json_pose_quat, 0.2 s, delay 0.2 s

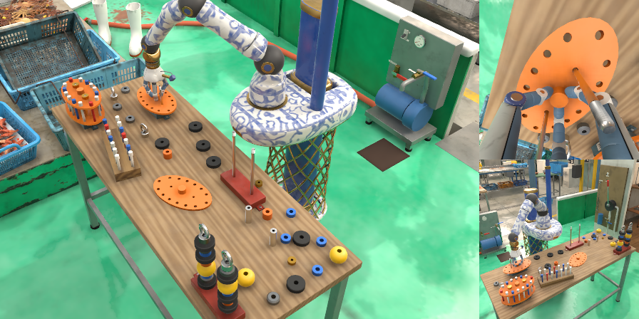R 332 -418 71, 0 -2 -100, 100 0 0, 23, tips 0 -19 146, 16 10 146, -18 10 146. Base. Camera 1091 1262 1326, -43 -61 -67, -82 58 1
{"arm": {"position": [0.332, -0.418, 0.071], "rotation": [0.006, 0.706, 0.708, -0.005], "gripper": 0.023, "thumb": [0.000, -0.019, 0.146], "index": [0.016, 0.010, 0.146], "middle": [-0.018, 0.010, 0.146]}, "base": [0.000, 0.000, 0.000]}

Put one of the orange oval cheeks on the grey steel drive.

{"arm": {"rotation": [0.006, 0.705, 0.709, -0.006], "gripper": 0.028, "thumb": [0.000, -0.022, 0.147], "index": [0.019, 0.011, 0.146], "middle": [-0.020, 0.012, 0.147]}}
